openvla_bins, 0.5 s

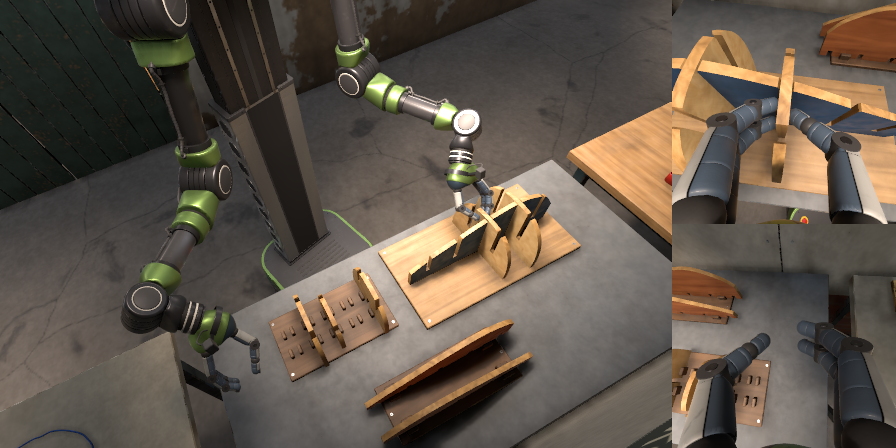R -186 304 775, 49 84 23, -80 54 -26, 29, tips 0 -24 146, 12 22 147, -12 22 147. L 388 -29 1038, 46 87 17, -86 48 -16, 9, tips 0 13 145, 12 -13 147, -12 -14 146. Base. Camera 1044, -11 -55 -83

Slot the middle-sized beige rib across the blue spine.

128 128 128 128 128 128 60 128 128 128 128 128 128 128 128 128 86 113 94 128 128 129 60 128 137 128 128 120 128 128 121 129 128 128 128
